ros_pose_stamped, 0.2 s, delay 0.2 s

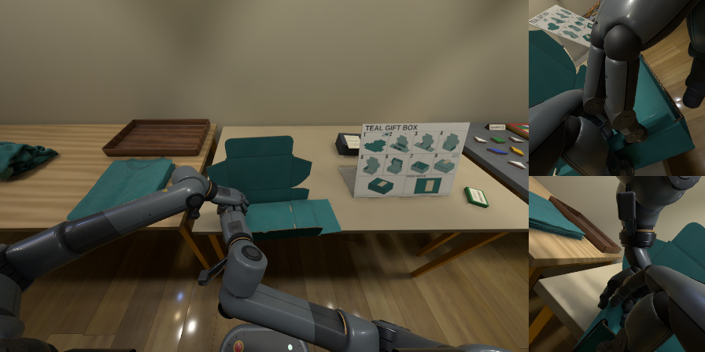R 406 106 866, 37 12 -92, 88 28 39, 51, tips 17 11 124, 26 76 125, 6 83 124, -16 82 121. L 482 109 832, 1 0 -100, -29 96 0, 39, tips 17 -18 123, 26 -72 124, 6 -76 125, -15 -76 120. Base. Head 0 45. Camera 131 0 1379, 71 0 -71, 0 -100 0
right_pose: {position: {x: 0.4063, y: 0.1059, z: 0.8661}, orientation: {x: 0.578, y: 0.792, z: 0.160, w: 0.115}}
right_gripper: {position: 0.0513}
right_thumb: {thumb_x: 0.0170, thumb_y: 0.0115, thumb_z: 0.1236}
right_index: {index_x: 0.0262, index_y: 0.0760, index_z: 0.1250}
right_middle: {middle_x: 0.0056, middle_y: 0.0826, middle_z: 0.1243}
right_ring: {ring_x: -0.0157, ring_y: 0.0821, ring_z: 0.1208}
left_pose: {position: {x: 0.4819, y: 0.1089, z: 0.8318}, orientation: {x: -0.149, y: 0.989, z: 0.001, w: 0.006}}
left_gripper: {position: 0.0391}
left_thumb: {thumb_x: 0.0165, thumb_y: -0.0185, thumb_z: 0.1235}
left_index: {index_x: 0.0259, index_y: -0.0725, index_z: 0.1241}
left_middle: {middle_x: 0.0056, middle_y: -0.0758, middle_z: 0.1245}
left_ring: {ring_x: -0.0152, ring_y: -0.0759, ring_z: 0.1205}
base: {forward: 0.0000, left: 0.0000, turn_left: 0.000}
head: {pan: -0.001, tilt: 0.786}

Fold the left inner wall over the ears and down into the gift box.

right_pose: {position: {x: 0.4165, y: 0.0533, z: 0.8908}, orientation: {x: 0.537, y: 0.833, z: 0.106, w: 0.082}}
right_gripper: {position: 0.0291}
right_thumb: {thumb_x: 0.0170, thumb_y: 0.0257, thumb_z: 0.1227}
right_index: {index_x: 0.0250, index_y: 0.0654, index_z: 0.1240}
right_middle: {middle_x: 0.0056, middle_y: 0.0761, middle_z: 0.1244}
right_ring: {ring_x: -0.0147, ring_y: 0.0701, ring_z: 0.1208}
left_pose: {position: {x: 0.4824, y: 0.1089, z: 0.8310}, orientation: {x: -0.150, y: 0.989, z: 0.000, w: 0.005}}
left_gripper: {position: 0.0382}
left_thumb: {thumb_x: 0.0166, thumb_y: -0.0196, thumb_z: 0.1235}
left_index: {index_x: 0.0259, index_y: -0.0745, index_z: 0.1251}
left_middle: {middle_x: 0.0056, middle_y: -0.0745, middle_z: 0.1244}
left_ring: {ring_x: -0.0154, ring_y: -0.0755, ring_z: 0.1203}
